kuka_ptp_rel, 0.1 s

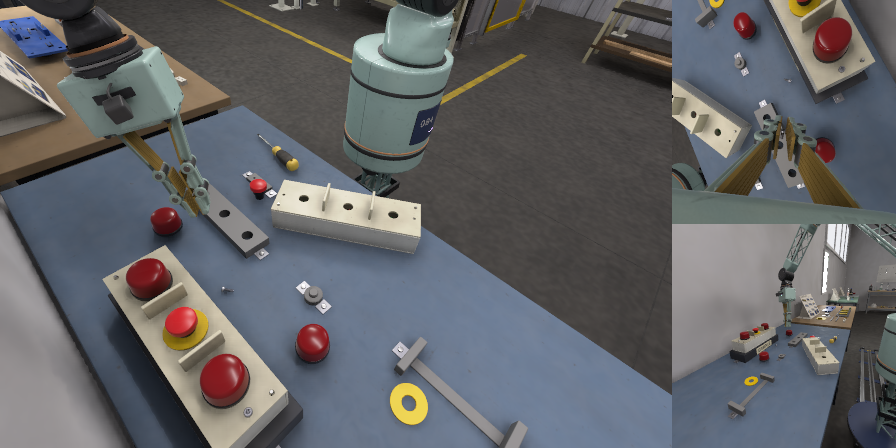R joints 92 44 104 22 43 106, 92 -727 135, 25 13 -96, -54 -80 -25, 9. Torso joints 226. Base. Camera 557 -882 569, -43 52 -74, 71 70 8

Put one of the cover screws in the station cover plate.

PTP_REL {A1 1.52, A2 0.07, A3 1.24, A4 3.78, A5 1.98, A6 -8.39}
GRIP(0.0)
